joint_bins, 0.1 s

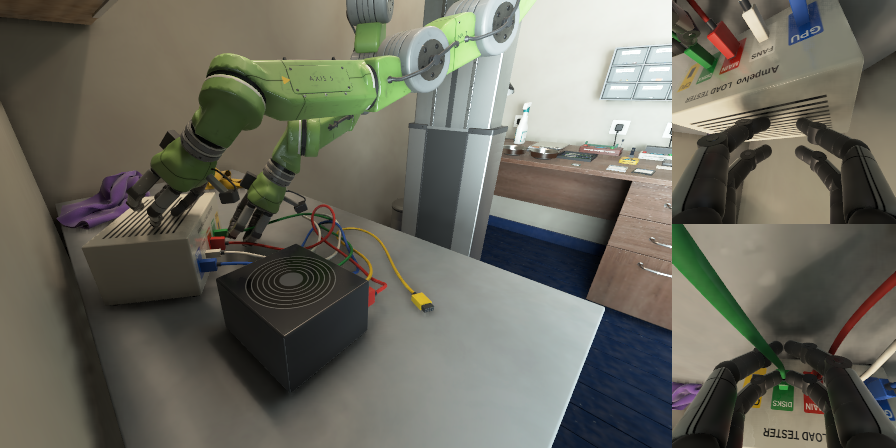R joints -25 -3 58 31 -9 -84 -4, 603 -101 36, 46 -37 -81, 52 85 -9, 1, tips 18 -8 147, 18 8 147, -18 8 143, -18 -10 144. L joints -14 46 11 32 56 -70 -128, 740 -93 140, 36 -62 -70, 86 51 0, 28, tips 18 21 147, 18 -23 146, -18 -22 146, -18 22 146. Torso joints 750. Base. Camera 858 468 325, -63 -66 -41, -72 69 -2

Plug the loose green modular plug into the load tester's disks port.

128 128 128 128 128 128 128 15 128 124 128 128 132 128 128 146 138 128 111 138 128 128 128 128 128 128 128 57 128 128 128 128 128 128 128 128 128 128 128 128 128 128 128 128
